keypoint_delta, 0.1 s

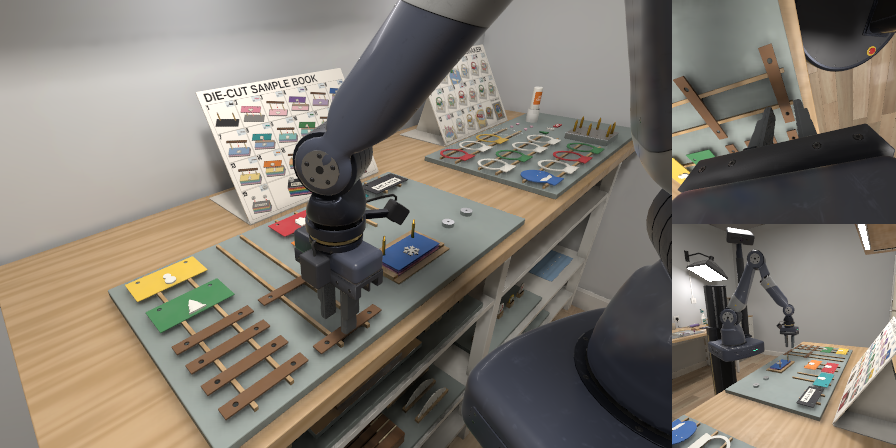R -6 368 397, 0 100 1, 68 0 -73, 29. Base. Camera 428, -1 50 87, 100 2 0

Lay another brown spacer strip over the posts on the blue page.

R499503499499500499499500499 B500500500
